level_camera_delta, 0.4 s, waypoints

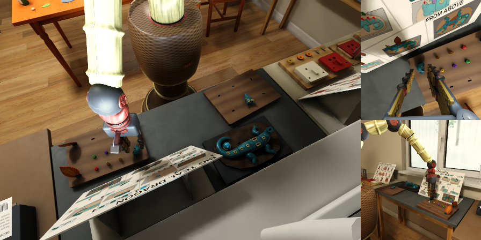R -178 625 267, 0 100 0, -100 0 -4, 38. Camera 694, -1 86 51, 100 2 0

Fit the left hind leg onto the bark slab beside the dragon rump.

R501529502
